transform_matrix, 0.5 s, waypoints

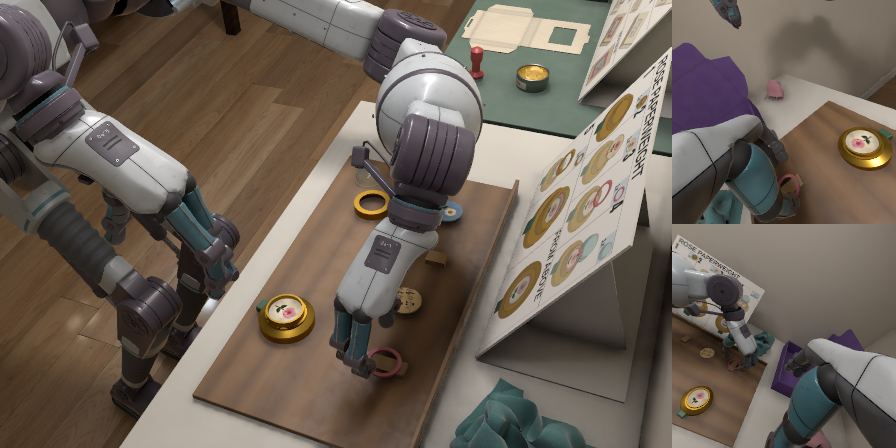R 580 -390 287, 0 0 -100, 100 0 0, 119, tips 21 -14 152, 30 130 154, 6 130 155. L 737 -242 66, -1 1 -100, 6 100 1, 52, tips 22 -22 153, 30 -94 154, 6 -95 154. Camera 1040 -779 834, -39 62 -68, 87 48 -7
right matrix: 0.000 1.000 0.000 0.580 1.000 0.000 -0.001 -0.390 -0.001 0.000 -1.000 0.287; gripper: 0.119; thumb: 0.021 -0.014 0.152; index: 0.030 0.130 0.154; middle: 0.006 0.130 0.155
left matrix: -0.998 0.055 -0.009 0.737 0.055 0.998 0.009 -0.242 0.009 0.008 -1.000 0.066; gripper: 0.052; thumb: 0.022 -0.022 0.153; index: 0.030 -0.094 0.154; middle: 0.006 -0.095 0.154

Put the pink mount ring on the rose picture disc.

right matrix: 0.000 1.000 0.000 0.580 1.000 0.000 0.000 -0.390 0.000 0.000 -1.000 0.287
left matrix: -1.000 -0.030 0.003 0.749 -0.030 1.000 0.000 -0.243 -0.003 0.000 -1.000 0.053
